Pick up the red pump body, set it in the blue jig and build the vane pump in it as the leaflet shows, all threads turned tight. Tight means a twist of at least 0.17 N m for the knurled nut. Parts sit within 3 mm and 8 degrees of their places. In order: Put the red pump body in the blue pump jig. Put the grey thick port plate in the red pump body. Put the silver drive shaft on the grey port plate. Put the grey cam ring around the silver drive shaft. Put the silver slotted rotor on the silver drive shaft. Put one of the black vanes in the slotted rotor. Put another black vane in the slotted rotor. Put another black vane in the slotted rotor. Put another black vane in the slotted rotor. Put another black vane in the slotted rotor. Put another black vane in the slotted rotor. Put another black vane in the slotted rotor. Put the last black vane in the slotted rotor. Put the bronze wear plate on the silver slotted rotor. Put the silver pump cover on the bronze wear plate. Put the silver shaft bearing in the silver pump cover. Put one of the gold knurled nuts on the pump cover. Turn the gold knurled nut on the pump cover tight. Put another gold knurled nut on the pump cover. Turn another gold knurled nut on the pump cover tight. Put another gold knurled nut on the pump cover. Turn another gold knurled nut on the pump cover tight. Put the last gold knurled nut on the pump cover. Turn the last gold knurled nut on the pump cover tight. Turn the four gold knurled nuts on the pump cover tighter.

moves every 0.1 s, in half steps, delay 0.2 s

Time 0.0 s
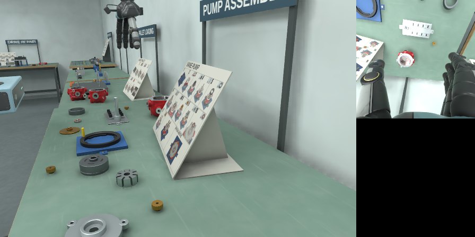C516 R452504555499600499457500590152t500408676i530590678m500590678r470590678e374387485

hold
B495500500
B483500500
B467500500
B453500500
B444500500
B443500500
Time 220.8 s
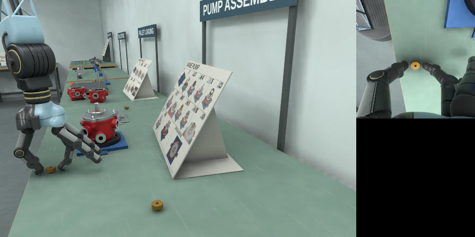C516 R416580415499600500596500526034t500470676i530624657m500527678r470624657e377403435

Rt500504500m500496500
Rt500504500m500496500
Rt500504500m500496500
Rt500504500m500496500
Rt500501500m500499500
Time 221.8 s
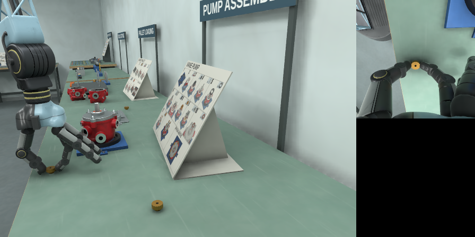C516 R416580415500600500596500527020t500477676i530622659m500520678r470622659e377403435

R500480500i500492506r500492506
R499478501i500492505r500492505
R500484500i500493505r500492505
R500494500
Ri500494503r500493504
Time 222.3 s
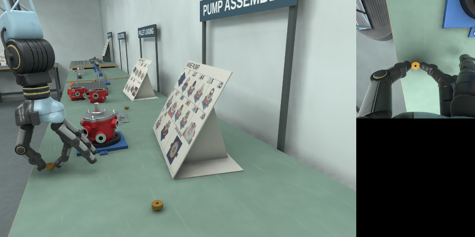C516 R416577415500600500596500527019t500477675i530610668m500520678r470610668e375401436

Ri500498501
hold
R501488501i500497501r500498501
R501472504i500497501
R505446514e459472532
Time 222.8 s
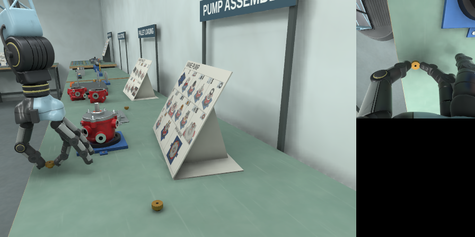C516 R416576415500600500596500527019t500477675i530604672m500520678r470601673e374401436

R513424529499498499500i500499501e442462546
R524412548499494499500e432460553
R533412567499494499500
R542420583499494501500
R546428593499494501500
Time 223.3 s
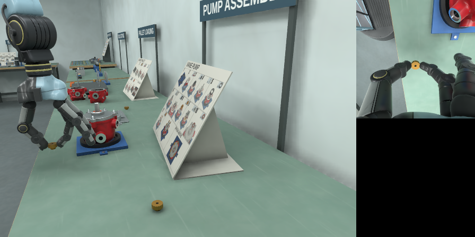C516 R419562420501600499596499529019t500477675i530601674m500520678r470600674e363394445

R548442596499492501500
R547454595500492500500
R542472586500494500500
R534490569
R520504544
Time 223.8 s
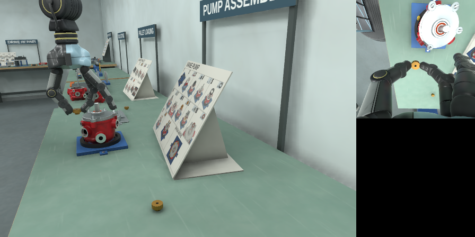C516 R431545442501600498594500534019t500477675i530600674m500520678r470600674e353390456

R512510522
R504508507
hold
hold
hold
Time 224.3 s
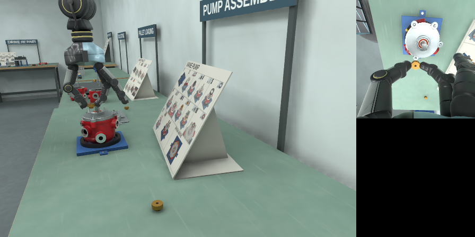C516 R436545452501600497594500535019t500477675i530600674m500520678r470600674e356391459

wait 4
R500508500498500504500
R500516500497500508500
R501522501498500510500
R501520501498500507500
R500518500
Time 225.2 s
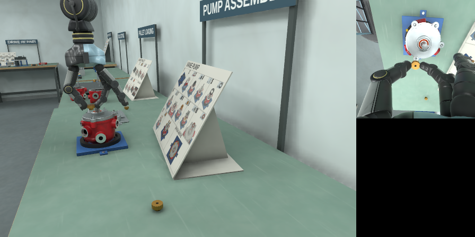C516 R436546452498600497594503535019t500477675i530600674m500520678r470600674e359392460

R500520500
R500518500
R500516500
hold
hold
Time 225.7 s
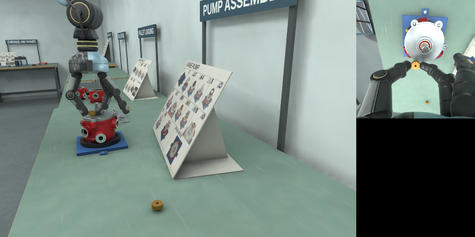C516 R436551452495600496593506535019t500477675i530600674m500520678r470600674e364395461

R497500500
hold
hold
R499500499504516496500t500507498m500489496r500499500
R499500499508534491500t500508498i500498500m500487496r500497501
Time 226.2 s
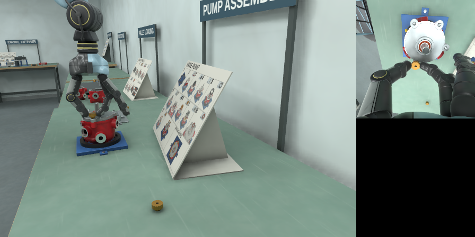C516 R436553452495600496593506535019t500478675i530600674m500520678r470600674e364395461

R499500499506562489500i500498501r500496502
R499500499503586495500i500497501
R500500500501600499500i500496502r500497501
R500500500501600501500m500486495r500498501
R500500500501600501500
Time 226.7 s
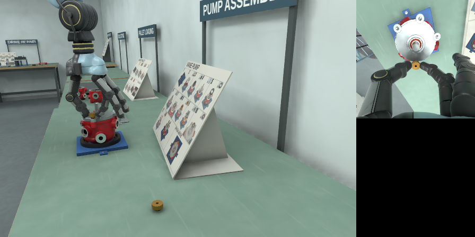C516 R436553452500600500599500487018t500478675i530598675m500520678r470597675e362394462

R500502500500602500500
R499502499500604500500
R499500499500606500500
R499500499500606500500
R500500500500604500500
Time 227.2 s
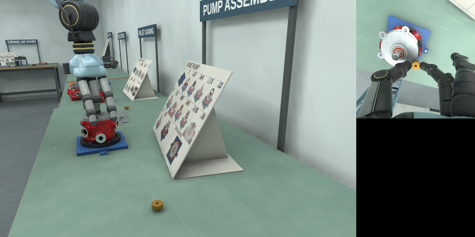C516 R436553452500600500551500414018t500478676i530595676m500520678r470595676e363395471

R499502499500604500500
R500502500500604500500
R500502500500606500500
R499500501500606500500
R500500500500604500500e503524564
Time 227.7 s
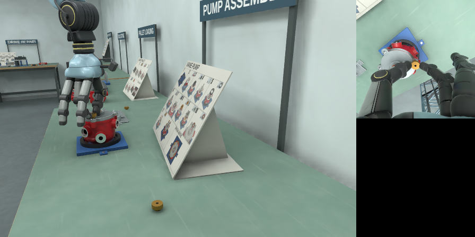C516 R436553452500600500462500408018t500478676i530595676m500519678r470595676e363398481

R500502500500604500500
R499502501500604500500
R500500500500592500500
R500500500500556500500
hold
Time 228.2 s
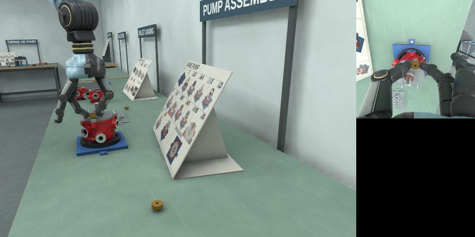C516 R436553452500600500403501475018t500478676i530595676m500519678r470595676e364403496

hold
hold
Rm500489496
R500498500501494501500t500503499m500495499
R500490500501482501500t500499500m500500501
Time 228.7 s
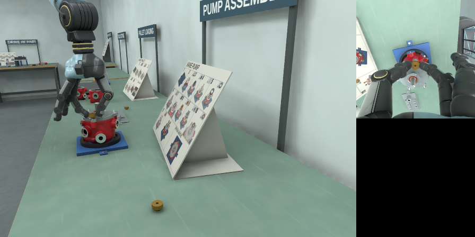C516 R436553452501600500400501491018t500478676i530595676m500519678r470595676e364405500

R500482500499470501500m500501500
R499478501497456500500t500499500
R499480501500450500500t500498500i500504498m500502499r500504498
R500488500500466500500t500496500i500516491m500504500r500516491
R500494497500486500500t500497500i500520488m500504500r500520489
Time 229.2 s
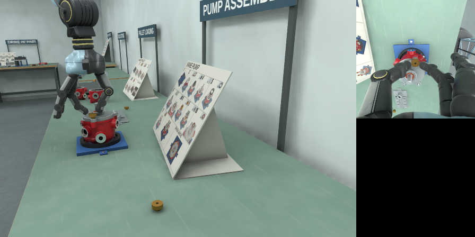C516 R436549452500600500406500467020t500477676i530595676m500520678r470595676e362403497

Rr500520488
Ri500514490r500515489
Ri500511492m500501500r500507494
Ri500509493r500505496
Rt500510500i500505495m500492501r500505495
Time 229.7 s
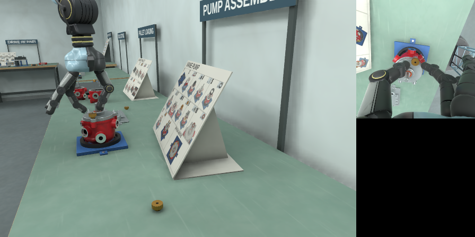C516 R436548452500600500410500457027t500474676i530617663m500524678r470619662e361401494

Ri500503497
Ri500505495m500491500r500505495
Rt500504500i500505495
Ri500505495
Ri500505495
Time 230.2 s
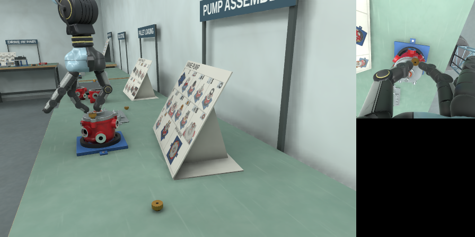C516 R436548452500600500410500457010t500482676i530623658m500516679r470620662e361401494

hold
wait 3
R500504500500460500500
R500508500500420500500
R500506497500398500500
R501502499500396500500
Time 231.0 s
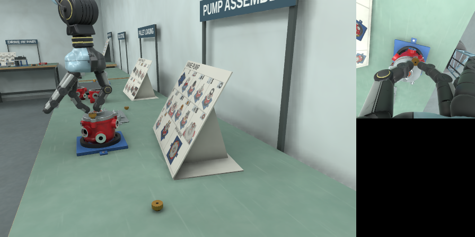C516 R436549452500600500418500442008t500483676i530625657m500515678r470620661e361400493

R500500500500396500500
R500500500500396500500
R500500500500398500500
R500498500499398499500
R500498500499400499500
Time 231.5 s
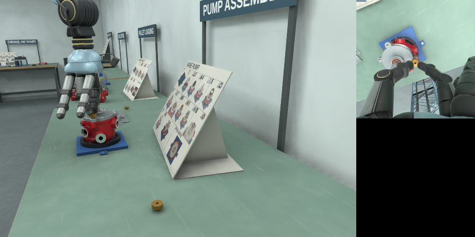C516 R436549452500600500497500400008t500483676i530625657m500515678r470620661e361396480

R500500500500400500500
R500500500500400500500
R500500500499398501500
R500500500499398501500
R500500500500398500500
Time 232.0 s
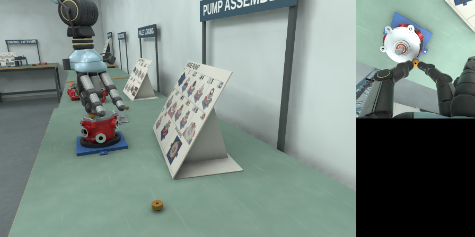C516 R436549452500600500576500435008t500483676i530625657m500515678r470620661e360394469

R500500500500400500500
R499498499500400500500
R499500501500400500500
R500500500500402500500
R500500500500404500500
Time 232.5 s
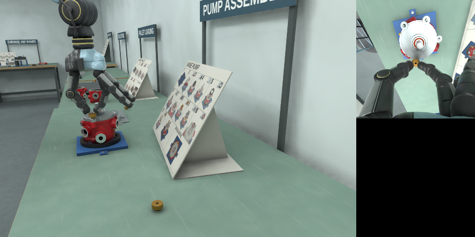C516 R436549452500600500598500519008t500483676i530625657m500515678r470620661e360393461

R500500500500404500500
R500500500500402500500
R499500499500402500500
R499500499499404499500
R500500500497404500500
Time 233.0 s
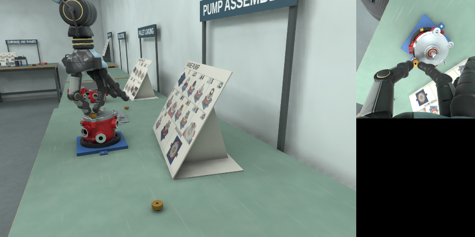C516 R436549452500600500548500588008t500483676i530625657m500515678r470620661e360392454

R500500500499404501500
R500500500500402500500
R500504500500400500500
R500508500500418500500
R500510500500486500500
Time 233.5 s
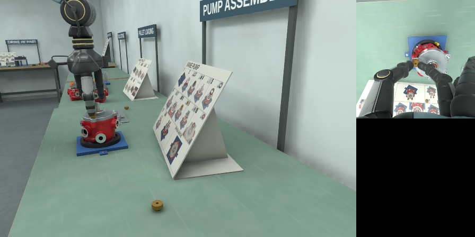C516 R436549452500600500465500594008t500483676i530625657m500515678r470620661e360392447

R500510500500558500500
R500510500500596500500
R500510500500604500500e505502539
R501508499500604500500t500501499m500500501e505502539
R500508500500604500500m500500502e505502536
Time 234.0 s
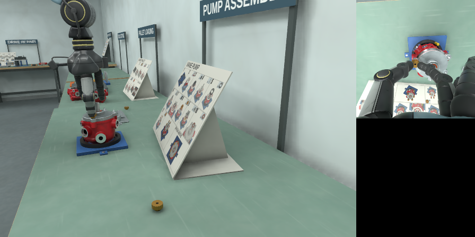C516 R436550452500600500483500599008t500483676i530625657m500515678r470620661e361393447

R501508499500604500500t500501499e505504530
R499508499501602499500e504504531
R500508497500602500500t500500501m500499500
R500508497501604501500m500501500
R500510497501604501500
